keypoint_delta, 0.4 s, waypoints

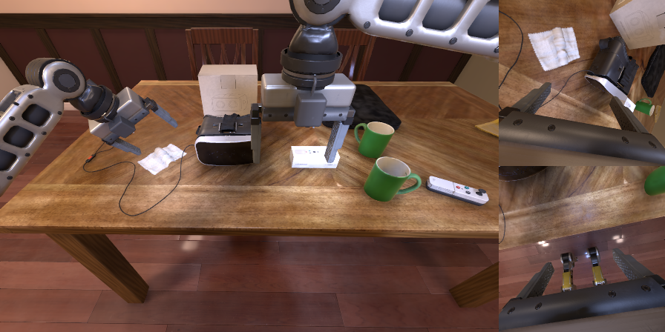R 72 215 273, 0 100 0, 100 0 2, 110. L -238 294 443, 36 82 44, 82 -51 28, 110. Head -1 42. Camera 448, 0 66 75, 100 0 0

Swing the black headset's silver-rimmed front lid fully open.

R500500500 L642467537457566473412468525 E501500
